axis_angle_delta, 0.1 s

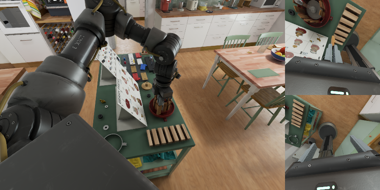R 322 -216 494, 0 0 -100, 0 -100 0, 110. L 486 231 258, 0 -1 -100, -53 -85 1, 5. Base. Head 38 46. Camera 113 50 736, 54 43 -72, 62 -78 0

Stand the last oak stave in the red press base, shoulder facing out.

right position: 0.0 0.0 0.0
left position: 4.7 1.9 0.3; rotation: 0.02 -0.02 -1.00 19.5; gripper: 0.0
base: 0.0 0.0 0.0
